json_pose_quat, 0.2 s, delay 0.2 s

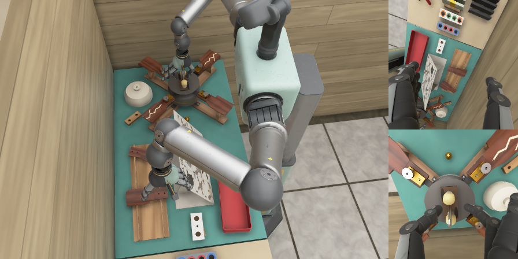R 349 -376 225, 4 -1 -100, 99 11 3, 42, tips 0 -30 145, 23 102 129, 0 29 146, -23 100 131. L 406 381 500, 0 0 -100, 94 35 0, 126, tips 0 76 145, 23 -74 147, 0 -74 147, -23 -74 147. Base. Camera 324 859 1565, -2 -56 -83, -100 3 0
{"right": {"position": [0.349, -0.376, 0.225], "rotation": [0.016, 0.666, 0.746, 0.008], "gripper": 0.042, "thumb": [0.000, -0.030, 0.145], "index": [0.023, 0.102, 0.129], "middle": [0.000, 0.029, 0.146], "ring": [-0.023, 0.100, 0.131]}, "left": {"position": [0.406, 0.381, 0.500], "rotation": [0.001, -0.572, -0.821, 0.000], "gripper": 0.126, "thumb": [0.000, 0.076, 0.145], "index": [0.023, -0.074, 0.147], "middle": [0.000, -0.074, 0.147], "ring": [-0.023, -0.074, 0.147]}, "base": [0.000, 0.000, 0.000]}

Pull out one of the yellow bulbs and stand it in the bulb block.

{"right": {"position": [0.340, -0.378, 0.214], "rotation": [0.014, 0.675, 0.738, 0.008], "thumb": [0.000, -0.031, 0.145], "ring": [-0.023, 0.104, 0.128]}, "left": {"position": [0.407, 0.381, 0.499]}}
